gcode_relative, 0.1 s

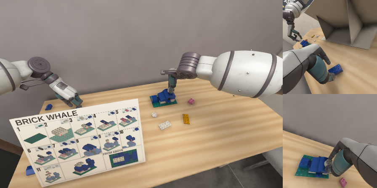R 764 -61 113, -2 0 -100, 99 11 -2, 13, tips 21 34 153, 23 80 155, 9 55 79. L 567 473 56, 1 1 -100, 12 99 1, 23, tips 21 -28 153, 22 -88 155, 8 -54 93. Base. Head 11 46. Camera 227 15 594, 68 13 -72, 19 -98 0

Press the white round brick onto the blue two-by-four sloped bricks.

T1 G91 G1 X0.6 Y0.0 Z-1.2 A0.0 B0.0 C0.0 S0.0
T2 G91 G1 X0.0 Y0.0 Z0.0 A0.0 B0.0 C0.0 S23.2
